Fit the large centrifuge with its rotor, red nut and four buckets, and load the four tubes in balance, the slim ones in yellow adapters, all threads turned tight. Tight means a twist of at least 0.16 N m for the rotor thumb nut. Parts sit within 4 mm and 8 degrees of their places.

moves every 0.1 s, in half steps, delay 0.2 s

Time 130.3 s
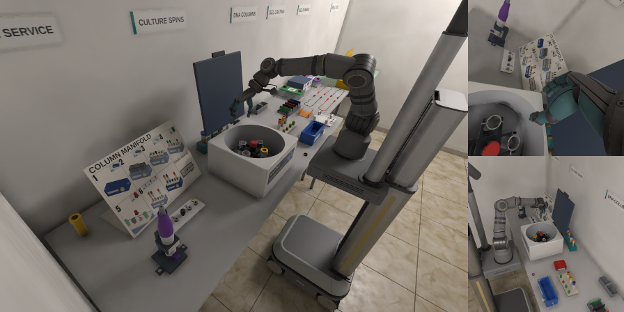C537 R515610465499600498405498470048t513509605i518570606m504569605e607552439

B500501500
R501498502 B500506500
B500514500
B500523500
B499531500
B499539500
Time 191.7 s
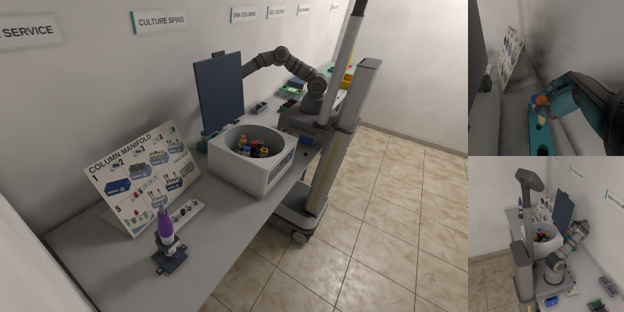C537 R482639526513577437402500480015t513524604i518552605m503551605e570575582

R553462549498496500500i499491497
R565462550498494500500t501513496i499490497
R577460552500490498500
R597456551500488498500
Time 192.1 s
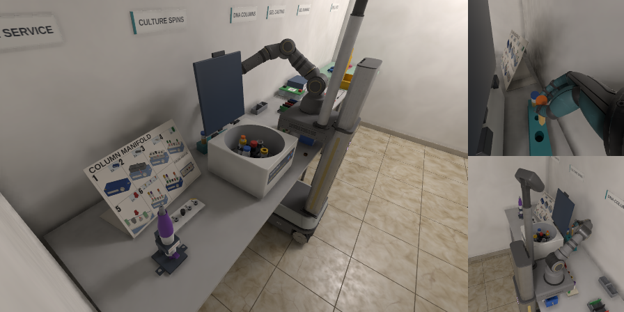C537 R488633533514577437402500478015t513524604i518552605m503551605e578566588

R611454548500484498500
R620454539500482500500
R620458529500480500500
R617462512500478500500e582448469
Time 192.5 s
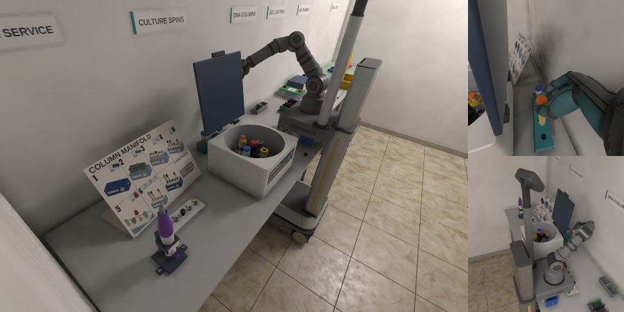C537 R505625543518577438404500472015t512524604i518552605m503551605e591557593

R610464494498476498500e571452452
R599464470498474498500e559458439
R585466451498472498500e546466433
R570468430500472498500e533474436
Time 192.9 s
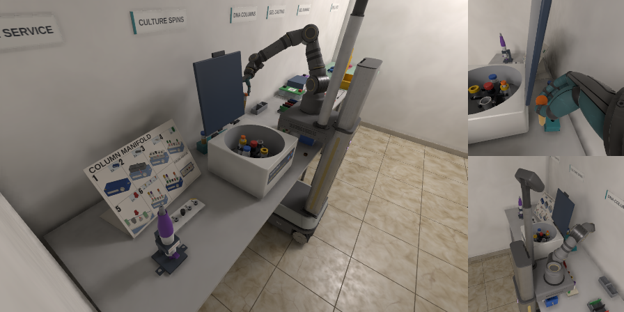C537 R526618546525577441408500461015t512524604i518552605m503551605e607548589

R555472411500470498500e519482445
R540476394500470500500
R530480382498468500500
R519484381498470500500
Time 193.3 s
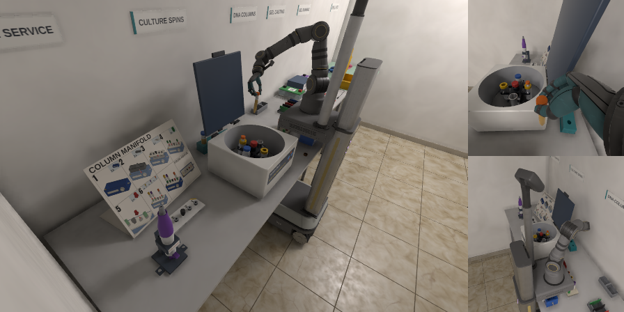C537 R538613537533577445414500448015t512524604i518552605m503551605e614542578

R514490383498472498500
R508496385500474500500
R506502386500476500500
R503506382500476500500
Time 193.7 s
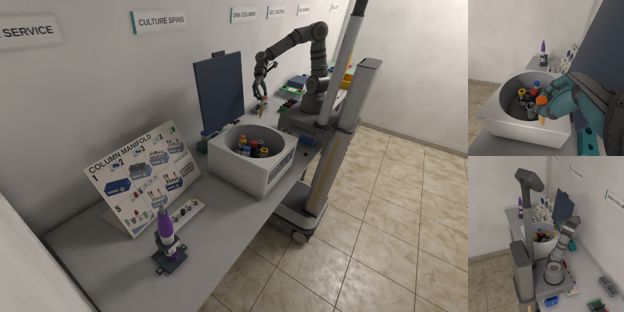C537 R544610514544577453427500432015t512524604i518552605m503551605e609543577

R501510378498474500500
R501514372498474500500
R499520370498472500500
R501530374500474502500
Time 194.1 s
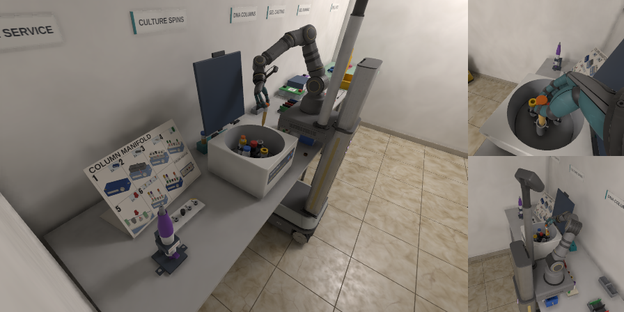C537 R545611494551576461438501421015t512524604i518552605m503551605e595549577

R500538386500476502500
R501546418500484502500
R501544454
R499530484
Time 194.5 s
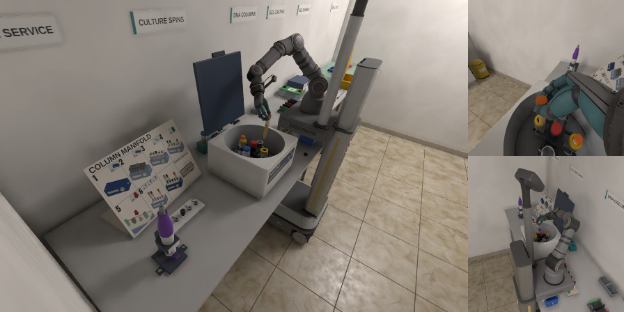C537 R545616472557576470452501412015t512524604i518552605m503551605e579559566

R500514498
hold
hold
hold
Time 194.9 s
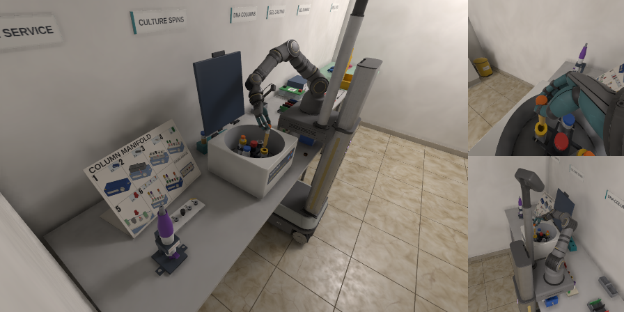C537 R545622465558577472455501411015t512524604i518552605m503551605e575564561

R498504502500500498500
R498514500502500496500
R498520500504500494500
R498522500504500494500
R500522502
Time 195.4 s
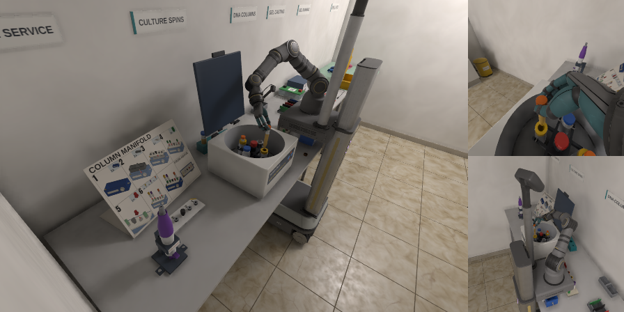C537 R545623465558576472455501411015t512524604i518552605m503551605e574565561

R500526502502500496500
R500534502
R500544502
R500552502
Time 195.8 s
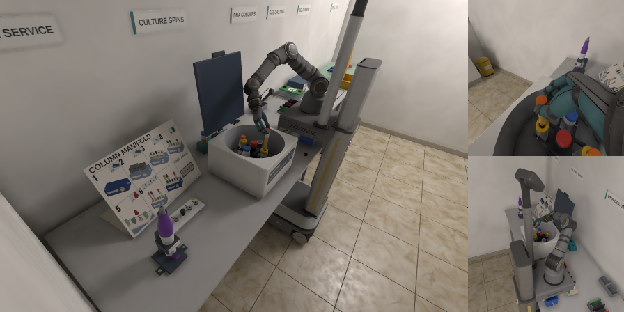C537 R545627465561575473455504411015t512524604i518552605m503551605e573567560

R500554502
R502556502
R502554502t503513496
R502550502
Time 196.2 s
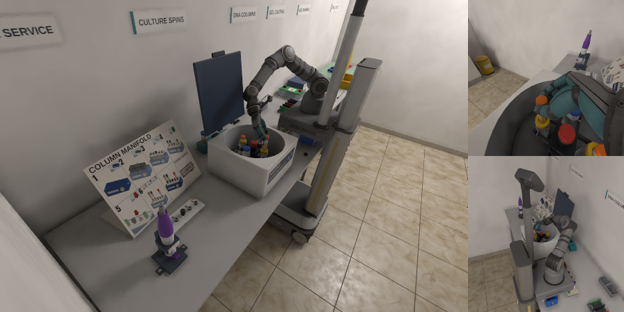C537 R545635465561574473455505411015t512524604i518552605m503551605e570571560

R500542502
R500534502
R500524502
hold
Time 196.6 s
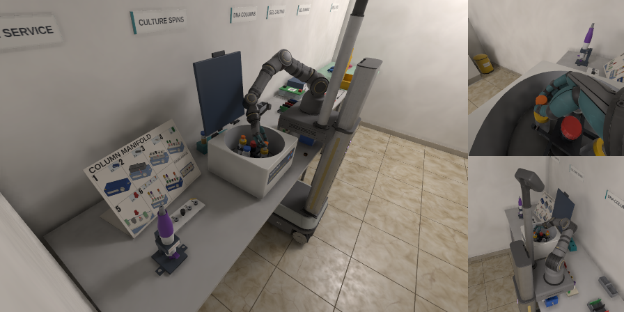C537 R545645465561574473455505411015t513524604i518552606m503551605e567576559

R500504502
hold
hold
Rt500506498i500494498m500498499
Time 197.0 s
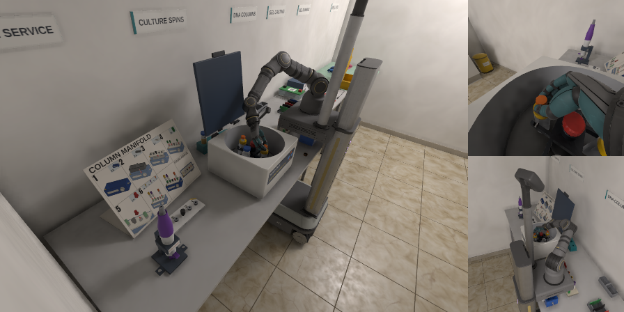C537 R545648465561574473455505411015t513524604i518552606m503551605e566578559

R500500502t499500500i500499500m500499500
Rt500499500i500501500m500501500
Rt501499500i500502500m500502500
Rt501499500i500503500m500503500
Rt500498500i500503500m500504500
